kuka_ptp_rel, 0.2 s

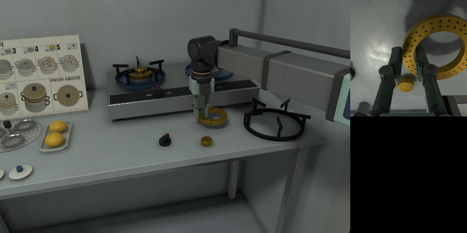R joints -22 88 145 145 1 -88 22, 745 280 52, -1 1 -100, 0 -100 -1, 19. Torso joints 638. Camera -70 530 531, 85 -17 -50, -21 -98 -3

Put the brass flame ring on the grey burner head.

PTP_REL {A1 0.63, A2 3.20, A3 5.6, A4 5.6, A5 0.00, A6 -3.20, A7 -0.61}
GRIP(0.4)
